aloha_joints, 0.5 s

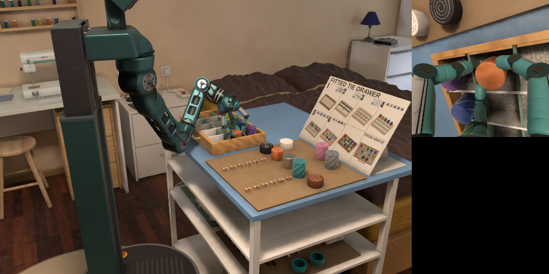R joints -45 25 116 -62 -101 -142, 477 185 77, 37 -19 -91, -79 44 -41, 41, tips 0 -21 148, 29 17 151, -28 16 151. Torso joints 500. Base. Camera 134 -1371 724, 12 91 -39, 99 -14 -3
[-0.793, 0.432, 2.033, -1.082, -1.754, -2.473, 0.28, 0.000, -0.021, 0.148, 0.029, 0.017, 0.151, -0.028, 0.016, 0.151, 0.500, 0.000, 0.000, 0.000]

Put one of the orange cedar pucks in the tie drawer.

[-0.793, 0.406, 2.017, -1.075, -1.734, -2.436, 0.18, 0.000, -0.023, 0.148, 0.015, 0.008, 0.146, -0.015, 0.009, 0.146, 0.500, 0.000, 0.000, 0.000]
